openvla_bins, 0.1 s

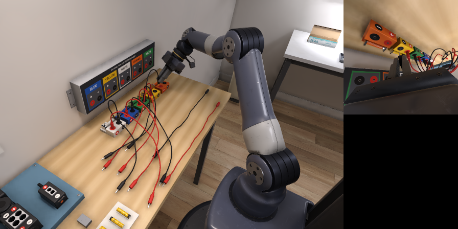R -52 -161 1000, -61 73 29, 46 63 -62, 10. Base. Camera 625, 7 -75 -66

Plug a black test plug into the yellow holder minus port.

125 130 128 124 124 133 1 128 128 128
